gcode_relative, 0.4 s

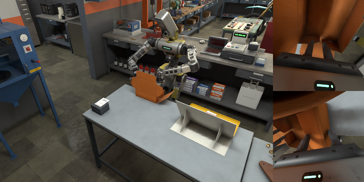R 432 -77 868, -2 39 -92, 5 -92 -39, 62. L 428 126 880, 7 0 -100, -100 -6 -7, 29. Base. Camera 1669 894 1883, -63 -53 -56, -63 78 -3

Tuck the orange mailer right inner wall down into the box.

T1 G91 G1 X-0.1 Y-2.2 Z-22.3 A-15.6 B-0.8 C0.2 S44.2
T2 G91 G1 X0.0 Y0.0 Z0.0 A0.0 B0.0 C0.0 S30.1
